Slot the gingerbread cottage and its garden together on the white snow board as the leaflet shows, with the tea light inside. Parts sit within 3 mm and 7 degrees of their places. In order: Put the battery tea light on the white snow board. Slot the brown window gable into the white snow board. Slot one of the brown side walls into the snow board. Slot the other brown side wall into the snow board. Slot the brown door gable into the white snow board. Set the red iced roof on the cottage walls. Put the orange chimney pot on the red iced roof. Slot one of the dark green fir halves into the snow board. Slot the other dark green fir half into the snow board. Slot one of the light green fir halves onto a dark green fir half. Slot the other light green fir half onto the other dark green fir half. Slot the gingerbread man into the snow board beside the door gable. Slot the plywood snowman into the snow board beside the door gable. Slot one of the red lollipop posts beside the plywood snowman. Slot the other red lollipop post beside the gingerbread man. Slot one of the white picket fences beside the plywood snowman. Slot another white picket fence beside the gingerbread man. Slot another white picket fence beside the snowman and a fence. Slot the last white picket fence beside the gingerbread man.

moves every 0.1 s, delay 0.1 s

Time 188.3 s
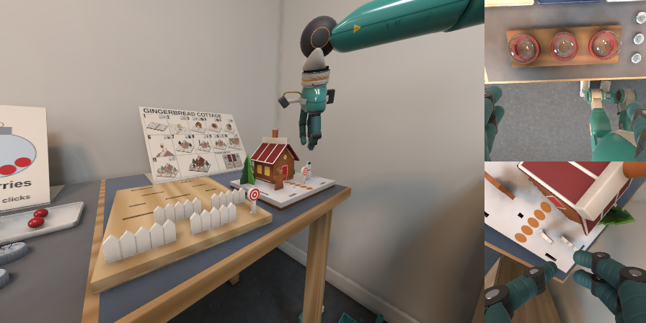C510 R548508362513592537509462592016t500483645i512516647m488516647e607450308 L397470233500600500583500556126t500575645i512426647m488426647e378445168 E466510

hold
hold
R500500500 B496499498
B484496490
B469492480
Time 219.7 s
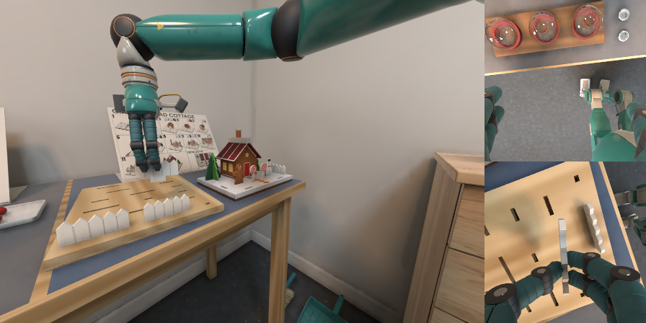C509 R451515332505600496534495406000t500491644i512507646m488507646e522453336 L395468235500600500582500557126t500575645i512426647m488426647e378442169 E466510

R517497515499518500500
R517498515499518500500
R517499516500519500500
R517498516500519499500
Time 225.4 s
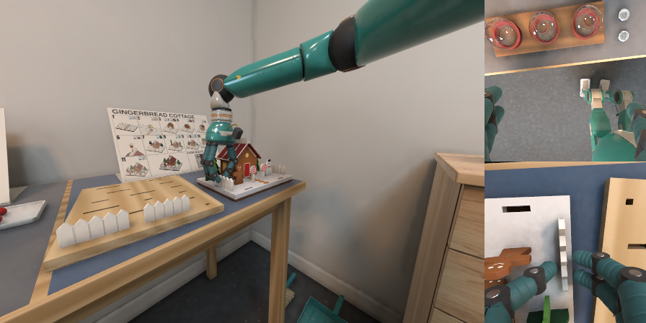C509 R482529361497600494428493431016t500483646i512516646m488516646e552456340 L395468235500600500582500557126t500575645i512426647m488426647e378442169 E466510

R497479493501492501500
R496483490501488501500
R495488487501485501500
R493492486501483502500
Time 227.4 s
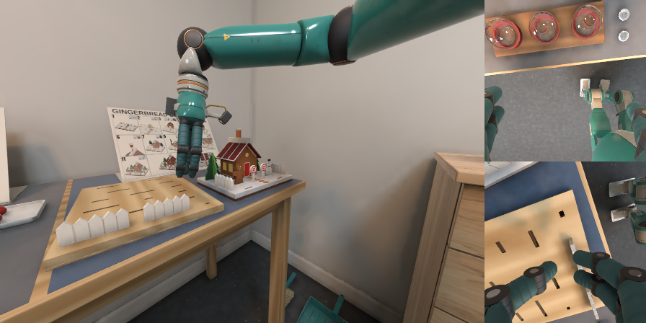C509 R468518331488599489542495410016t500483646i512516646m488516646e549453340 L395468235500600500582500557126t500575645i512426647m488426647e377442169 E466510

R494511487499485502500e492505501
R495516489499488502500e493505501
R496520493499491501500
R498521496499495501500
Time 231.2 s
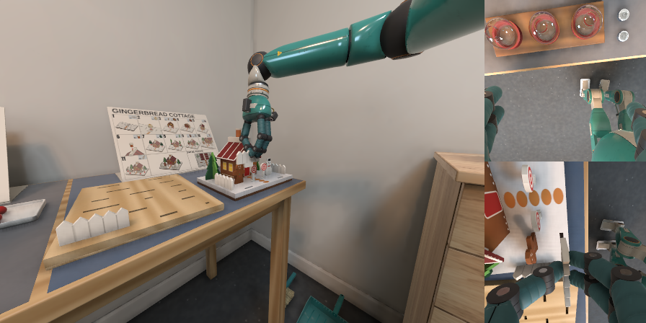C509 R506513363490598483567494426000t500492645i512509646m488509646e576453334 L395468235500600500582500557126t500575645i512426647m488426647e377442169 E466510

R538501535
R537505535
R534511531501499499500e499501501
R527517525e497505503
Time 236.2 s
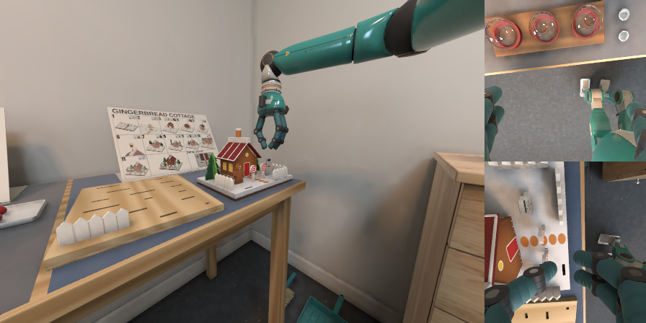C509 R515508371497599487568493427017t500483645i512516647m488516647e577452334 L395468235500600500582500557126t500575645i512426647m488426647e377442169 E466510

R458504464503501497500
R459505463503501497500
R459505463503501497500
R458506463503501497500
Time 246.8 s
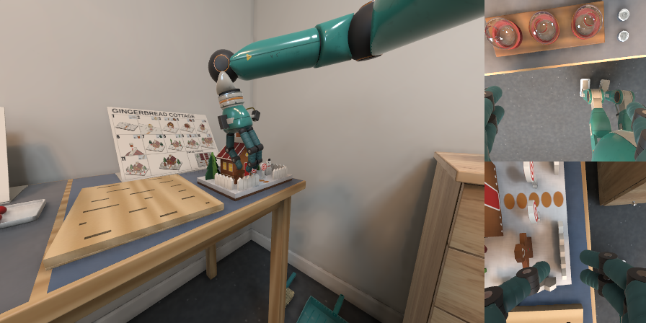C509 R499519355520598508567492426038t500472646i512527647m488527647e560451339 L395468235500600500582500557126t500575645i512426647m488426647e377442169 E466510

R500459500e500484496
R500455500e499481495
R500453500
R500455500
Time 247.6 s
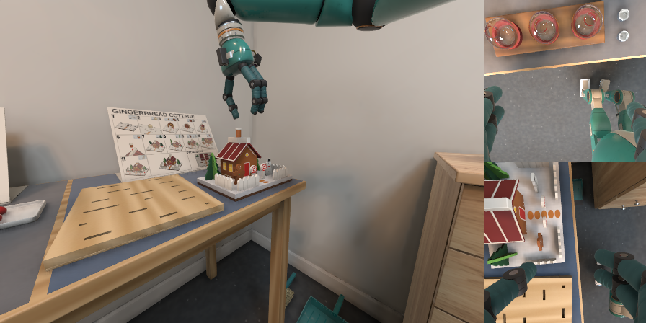C509 R499484355520598508567492426061t500461646i512539647m488539646e559439335 L395468235500600500582500557126t500575645i512426647m488426647e377442169 E466510

R500488500e498490496
hold
R500498500
hold
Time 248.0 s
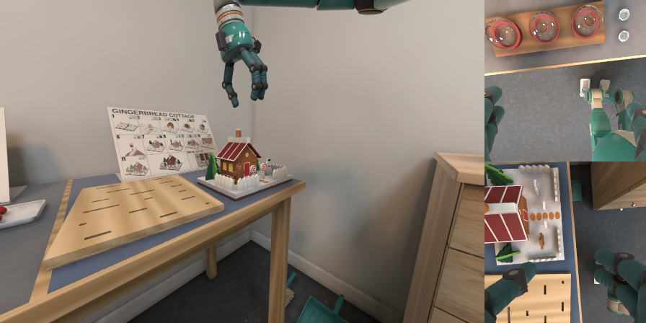C509 R499478355520598508567492426061t500461646i512539647m488539646e558434333 L395468235500600500582500557126t500575645i512426647m488426647e377442169 E466510

hold
hold
hold
hold
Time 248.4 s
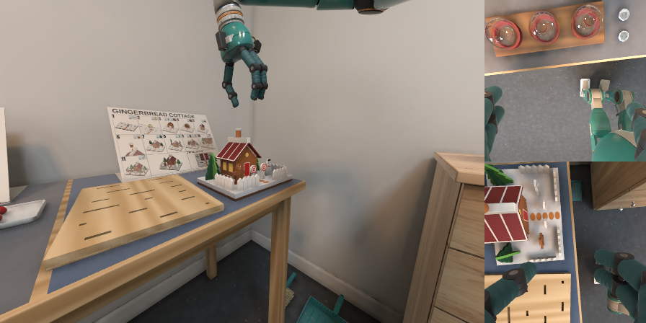C509 R499478355520598508567492426061t500461646i512539647m488539646e558434333 L395468235500600500582500557126t500575645i512426647m488426647e377442169 E466510

hold
hold
hold
hold
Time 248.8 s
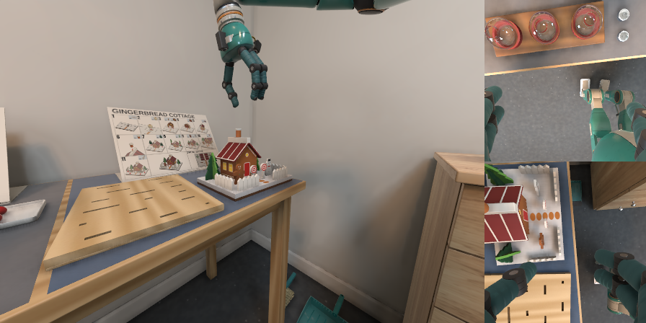C509 R499478355520598508567492426061t500461646i512539647m488539646e558434333 L395468235500600500582500557126t500575645i512426647m488426647e377442169 E466510

done
